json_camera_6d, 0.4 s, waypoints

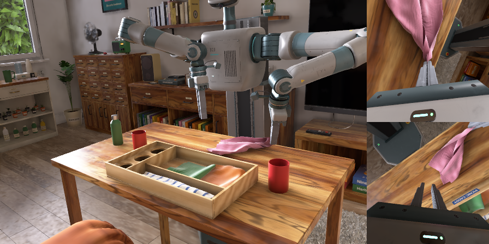R 82 -28 1274, 12 97 23, 15 21 -96, 24. L 350 72 1193, 7 81 58, 12 -59 80, 2. Base. Camera 460, -6 -96 -28
{"right": {"position": [0.082, -0.028, 1.274], "rotation": [0.981, -0.150, 0.124, 0.155, 0.214, -0.965], "gripper": 0.024}, "left": {"position": [0.350, 0.072, 1.193], "rotation": [-0.990, -0.017, 0.138, 0.122, -0.588, 0.800], "gripper": 0.002}, "base": [0.000, 0.000, 0.000]}

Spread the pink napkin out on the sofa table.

{"right": {"position": [0.099, -0.020, 1.275], "rotation": [0.872, -0.217, 0.439, 0.475, 0.158, -0.866], "gripper": 0.024}, "left": {"position": [0.350, 0.072, 1.193], "rotation": [-0.990, -0.017, 0.137, 0.121, -0.588, 0.800], "gripper": 0.000}, "base": [0.000, 0.000, 0.000]}
